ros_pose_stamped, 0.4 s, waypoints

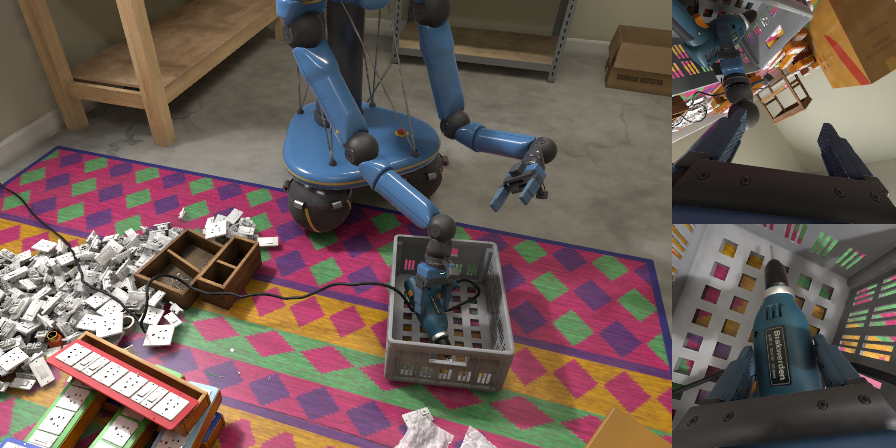R 678 -124 107, 33 -24 -91, -8 -97 23, 72. L 637 120 353, 43 -87 -22, 72 18 67, 90. Camera 1375 -771 1165, -68 35 -64, 46 89 0
right_pose: {position: {x: 0.6782, y: -0.1244, z: 0.1071}, orientation: {x: 0.977, y: -0.020, z: 0.172, w: 0.122}}
right_gripper: {position: 0.0721}
left_pose: {position: {x: 0.6368, y: 0.1196, z: 0.3532}, orientation: {x: 0.631, y: 0.463, z: -0.110, w: 0.613}}
left_gripper: {position: 0.0895}

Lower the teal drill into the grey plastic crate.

right_pose: {position: {x: 0.6787, y: -0.1325, z: 0.0853}, orientation: {x: 0.975, y: -0.029, z: 0.192, w: 0.106}}
right_gripper: {position: 0.0632}
left_pose: {position: {x: 0.6366, y: 0.1197, z: 0.3537}, orientation: {x: 0.631, y: 0.462, z: -0.109, w: 0.614}}
